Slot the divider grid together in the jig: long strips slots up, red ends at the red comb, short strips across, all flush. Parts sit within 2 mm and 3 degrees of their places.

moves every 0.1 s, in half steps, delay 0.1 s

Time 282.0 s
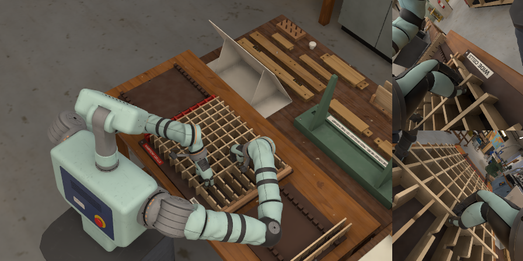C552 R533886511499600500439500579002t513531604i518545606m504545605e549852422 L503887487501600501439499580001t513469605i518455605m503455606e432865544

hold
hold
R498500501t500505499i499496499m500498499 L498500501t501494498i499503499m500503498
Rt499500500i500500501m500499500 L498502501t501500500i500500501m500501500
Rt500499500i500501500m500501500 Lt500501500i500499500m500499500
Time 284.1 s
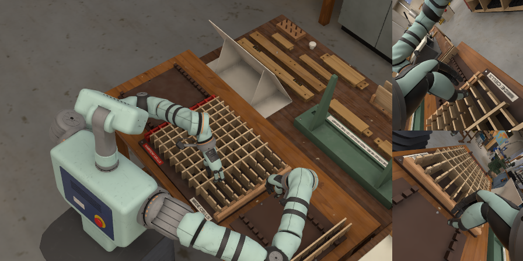C552 R564877469503600496439505579012t513527605i518552606m504552606e548836390 L510860479500600499440501580020t513477605i518445605m503444605e447844544

R563498412495500497500
R562496414495502497500
R562496414495502497500
R562498414497500497500
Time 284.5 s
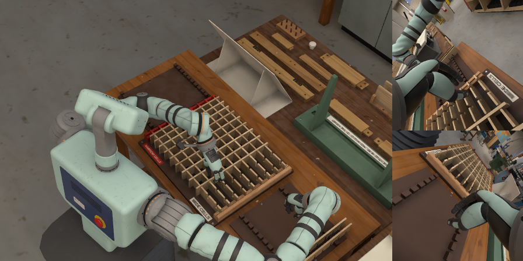C552 R577877452504600495440506579012t513527605i518552606m504552606e545830382 L510860478500600499440501580020t513477605i518445605m503444605e447844544

R559500417497500497500
R548508429495500497500
R537516446
R521520468
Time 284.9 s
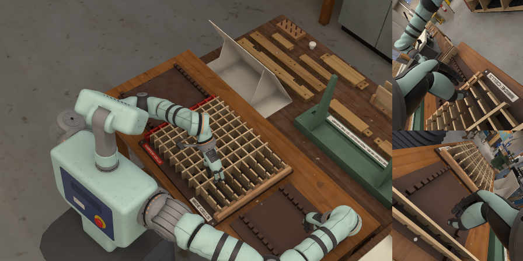C552 R590877435505600493440508579012t513527605i518552606m504552606e544828381 L510860478500600499440501580020t513477605i518445605m503444605e447844544

R508520485
hold
hold
R496498499
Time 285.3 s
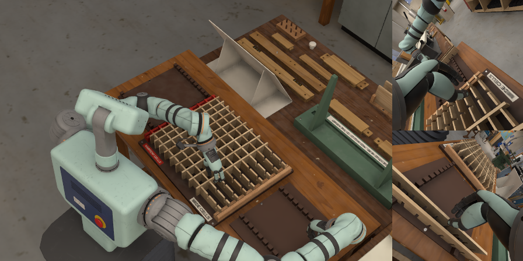C552 R593882431505600492440510579012t513527605i518552606m504552606e544831382 L510860478500600499440501580020t513477605i518445605m503444605e447844544

R496498499499500498500
hold
hold
R497510499500502500500
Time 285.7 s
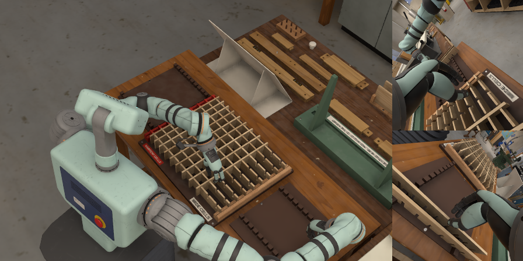C552 R593882431506599492440510579012t513527605i518552606m504552606e544831381 L510860478500600500440501580020t513477605i518445605m503444605e447844544

R497522499
R497524499
R496520501t500504500i500496500m500496500
R496514501t500506500i500494500m500494500
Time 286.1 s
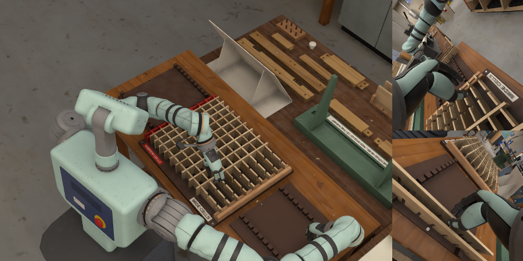C552 R593887431506600492440510580012t513527605i518552606m504551606e544833382 L510860478500600499440501580020t513477605i518445605m503444605e447844544

R496506499t500506500i500494500m500494500
Rt500506499i500493499m500494499
Rt500504499i499497499m500498499
Rt501509497i499496498m500498498
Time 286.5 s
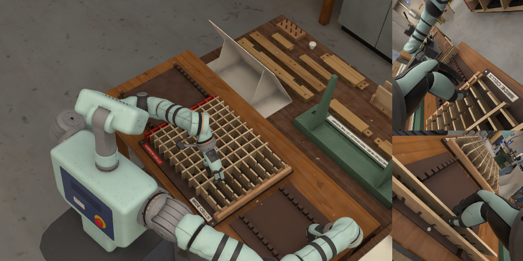C552 R593888431506599492440510580003t512531605i518546606m504546606e544835382 L510860478500600499440501580020t513477605i518445605m503444605e447844544

Rt502513495i499494497m500497498
Rm500496498
Rt501511496i499493497
R498486501502500499500
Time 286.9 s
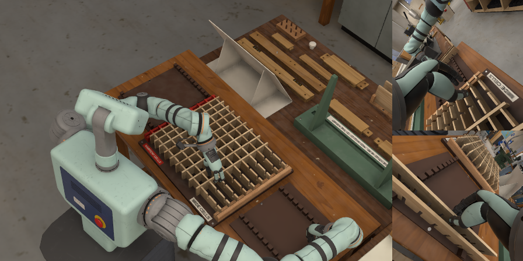C552 R593889431506599492440510580002t513532604i518546605m503547606e544835382 L510860478500600499440501580020t513477605i518445605m503444605e447844544

R497472499
R497454499505500503500
R497440499506500506500
R497436499508500506500
